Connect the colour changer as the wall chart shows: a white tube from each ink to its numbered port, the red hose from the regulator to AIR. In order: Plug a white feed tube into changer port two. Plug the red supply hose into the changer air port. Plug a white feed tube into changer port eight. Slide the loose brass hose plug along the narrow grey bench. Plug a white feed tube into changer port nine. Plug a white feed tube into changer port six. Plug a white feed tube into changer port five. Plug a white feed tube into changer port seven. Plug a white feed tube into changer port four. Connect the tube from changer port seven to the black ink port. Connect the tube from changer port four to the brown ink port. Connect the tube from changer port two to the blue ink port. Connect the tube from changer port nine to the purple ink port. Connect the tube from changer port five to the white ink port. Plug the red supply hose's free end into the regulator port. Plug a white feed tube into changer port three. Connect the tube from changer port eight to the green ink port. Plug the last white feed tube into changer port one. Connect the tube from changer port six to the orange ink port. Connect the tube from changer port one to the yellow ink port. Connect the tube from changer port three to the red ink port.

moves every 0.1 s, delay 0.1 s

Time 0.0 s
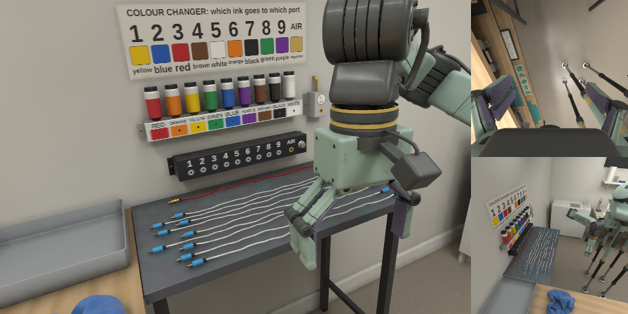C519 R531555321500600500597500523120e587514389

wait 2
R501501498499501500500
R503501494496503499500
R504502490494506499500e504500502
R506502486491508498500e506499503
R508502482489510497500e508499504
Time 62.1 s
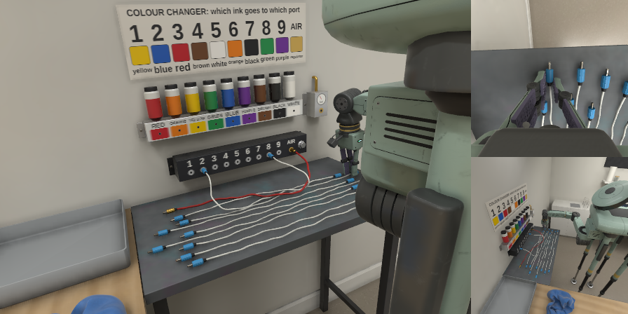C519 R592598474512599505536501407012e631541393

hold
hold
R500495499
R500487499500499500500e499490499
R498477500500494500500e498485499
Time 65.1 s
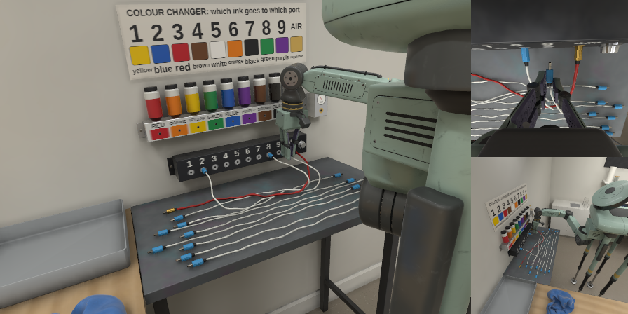C519 R537575469494599514592500538012e613535411

R498501506
hold
hold
hold
R500500500500500499500
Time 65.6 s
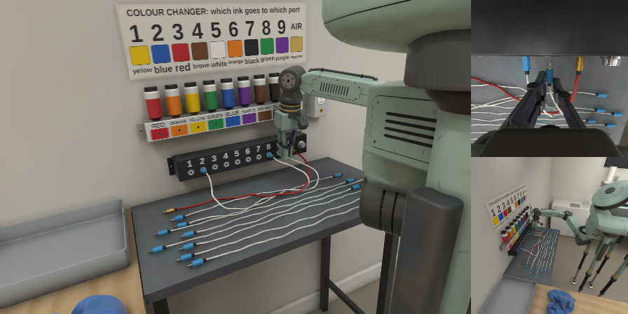C519 R536576472493599514592501540012e612536412

hold
hold
hold
hold
R499500503
R497500505
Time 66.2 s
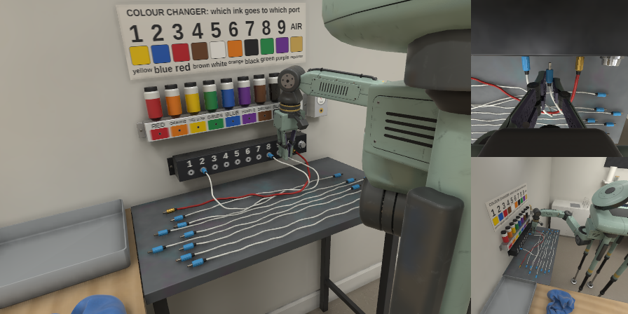C519 R536576472494599514592500540012e611536412

R496500506
R496500506
R497500506
R498500505
R498500504
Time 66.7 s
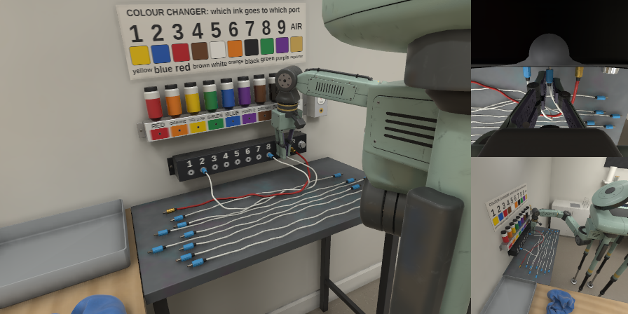C519 R534576475494599514592500540012e608536414

R499500503
hold
hold
R498500504501500501500
R497500507
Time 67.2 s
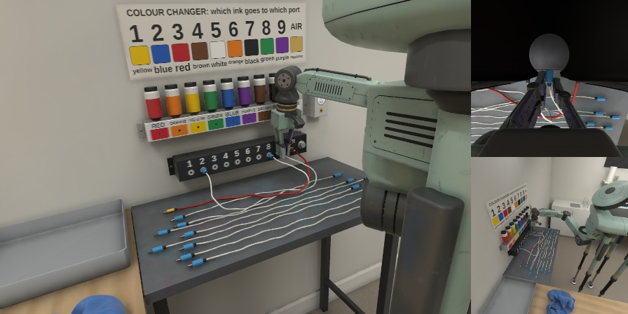C519 R534576475494599514592500540012e608536414

R496500508
R496500509
hold
hold
R499500502e503497497
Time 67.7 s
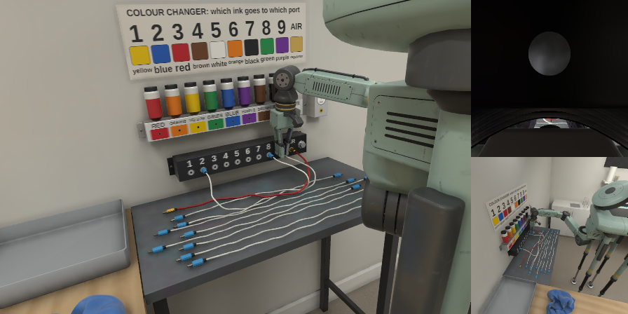C519 R533576477494599513592500540012e607536415

R500500499
R501500498
hold
hold
R500500499500500500513
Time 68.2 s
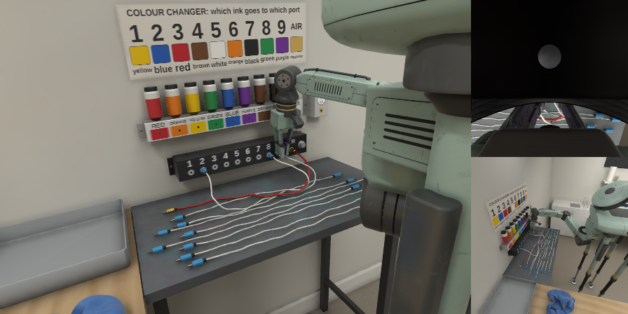C519 R533576477493599515592500540012e608536414

hold
hold
hold
hold
hold
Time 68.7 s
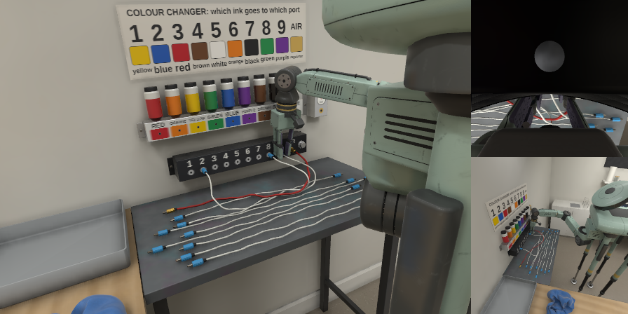C519 R533576476493599515592500540025e608536414

R501494497500500500505
R503488493500501500500
R506482486500506500500
R510480481500511500500
R517483480499516500500e514486486
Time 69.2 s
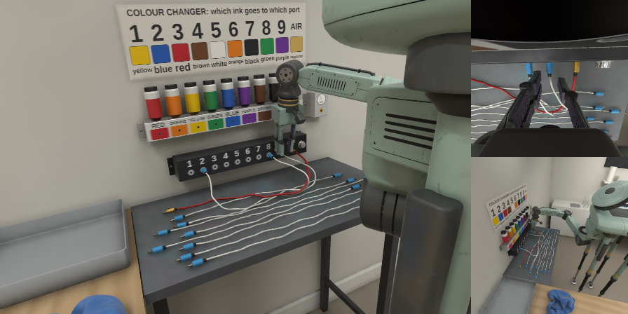C519 R536570471494599516595500532030e611532411

R522488482499519500500e516488484
R528493485499520500500e518491482
R530497487499520500500e519494481
R531499490499520500500
R531500491499520500500
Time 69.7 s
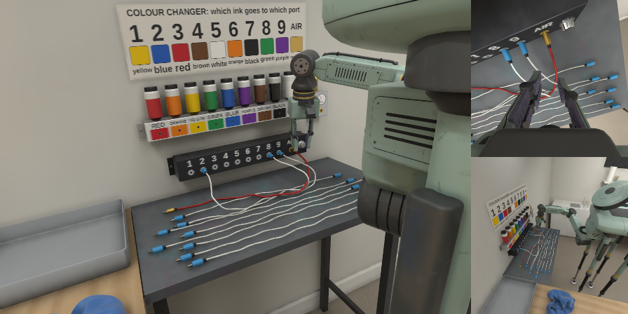C519 R548566464499599516600501502030e618529404

R532502491499520500500
R531503491499519500500
R532504492499520500500
R532505492499520500500e514497480
R531506492499520499500
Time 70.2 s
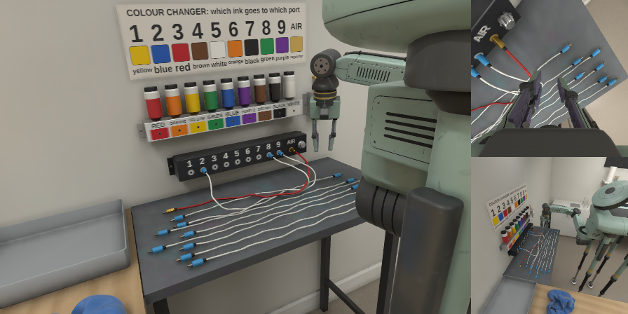C519 R564568459504599514594501466030e627528394

R531507492499520499500
R531509492499519500500
R531510492500519501500
R530511492500520500500e512501480
R529511492499520500500e510500482
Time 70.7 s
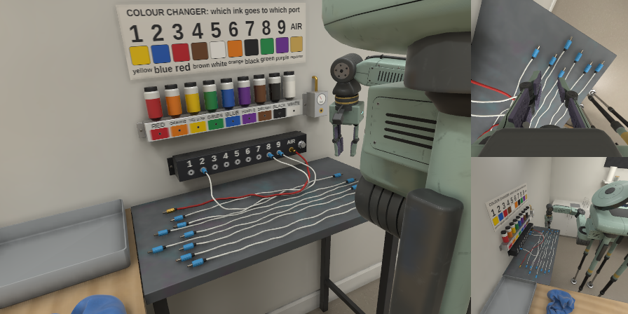C519 R580572455508599511576501436030e634529384

R529513492499520500500e510502482
R527515492500519500500e509505484
R525518493500519500500e507506487
R522520494499519500500e507507488
R517521496500516500500e505508492
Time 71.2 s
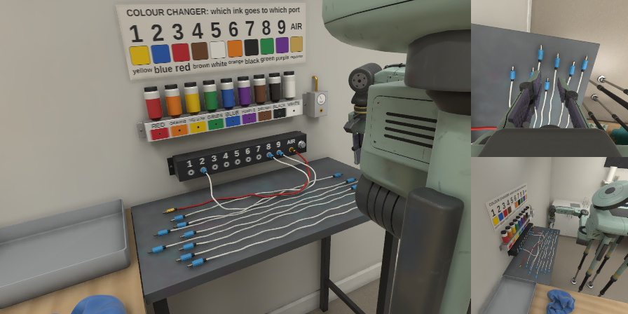C519 R594580451511599507549500413030e639531374

R511520497500512500500e505508493
R506517498500507500500e503507497
R503512499e502505498
R501507500
R500503500
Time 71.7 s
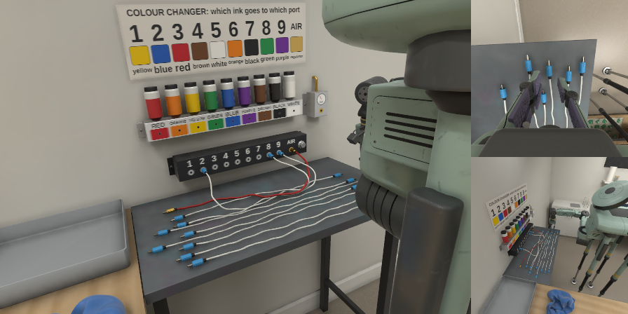C519 R599589450512599505535500406030e641535372

hold
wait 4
R500505500500499500488
R500511500500498500500
R501517500500497500500
R501520500500497500500
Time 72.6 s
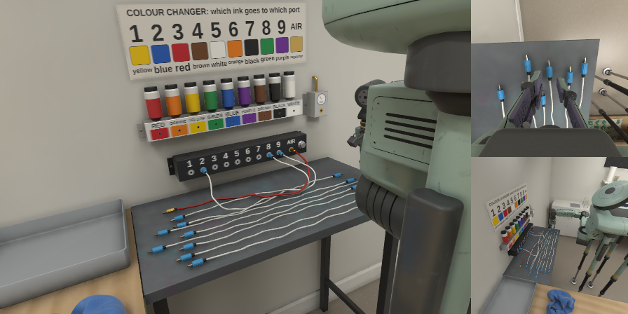C519 R599591450512599505537500407023e642536372

R500517500
R500511500
R500505500
hold
R500502500500500500482
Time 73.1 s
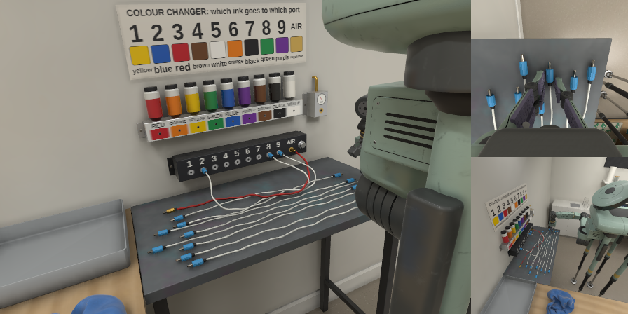C519 R599598450512599505539500408018e642540372

hold
hold
hold
hold
hold
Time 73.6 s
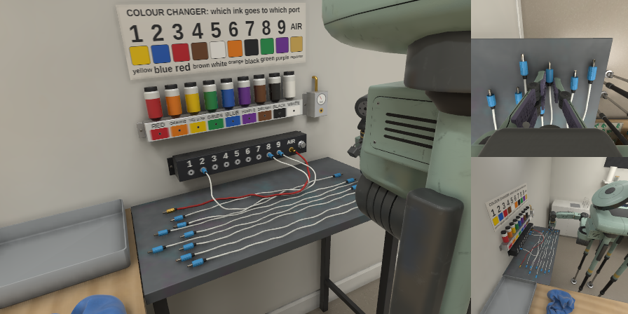C519 R599598450512599506539501408012e642540371

hold
hold
R500495499
R500487499499499500500e499490499
R497474500500495500500e497484500
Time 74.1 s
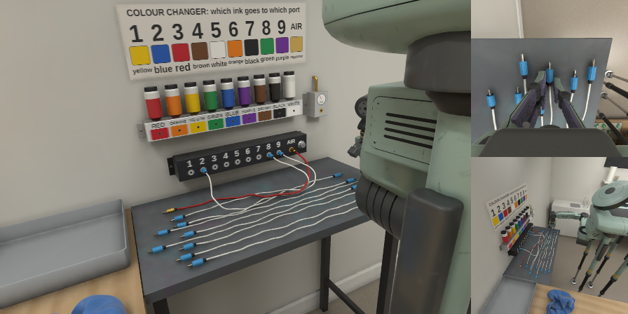C519 R599597450512599505539500408012e642539371

R492465501500490500500e496482502
R483463501500485500500
R475466501500482499500
R466473501500480499500
R460479501500480500500
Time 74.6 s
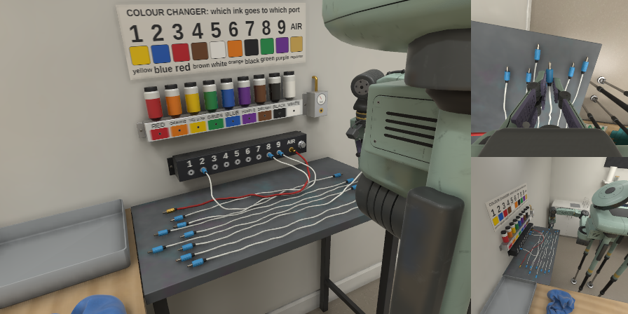C519 R593581450511599508557500418012e640532374

R457485501500480500500e488493521
R458488501500480500500e486491521
R457490500500480500500
R456490500500480500500
R455492500500480500500
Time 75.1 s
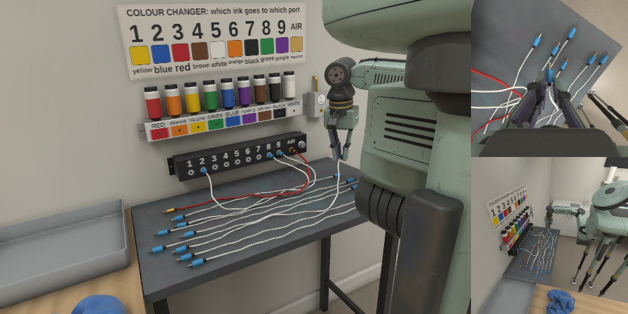C519 R571573450508599511582500443012e633528385

R456493500500481501500e481496524
R455494500500481501500e480496524
R455495500501481500500e478497525
R454497500501480500500e477499525
R456498500500480500500e476500524
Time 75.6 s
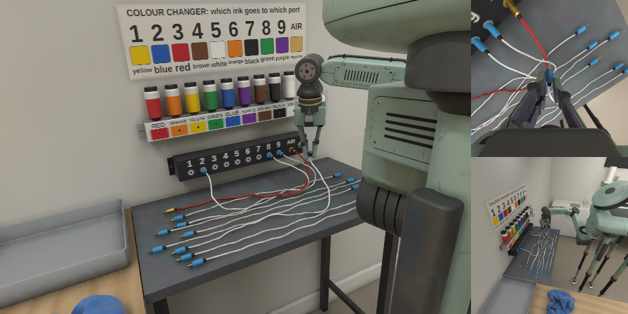C519 R545569450504599514598499479012e620526401

R456499499500480501500e475501523
R455500499500480501500e473501523
R455501499501480501500e472502522
R456502501501480500500e470504522
R460508506501481500500e472507520
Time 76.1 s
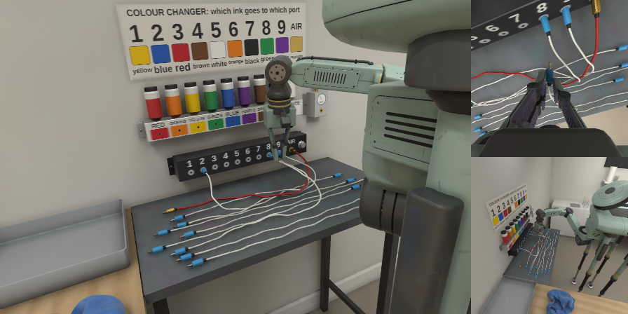C519 R522569450498599515599500515012e605526413

R466513512500483501500e476510517
R478516516500487501500
R488515517501490501500
R494511516
R496505512
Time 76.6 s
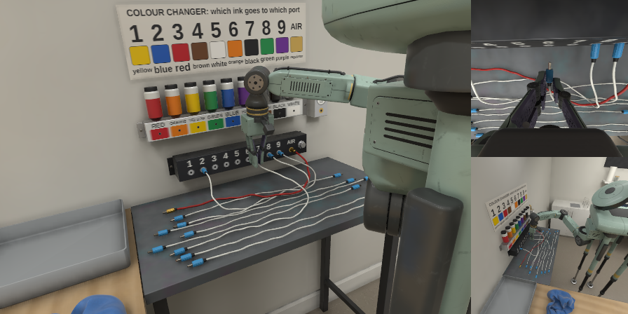C519 R509575456494599514592500538012e597531419

R498501507500500500500
R499500502
hold
hold
hold
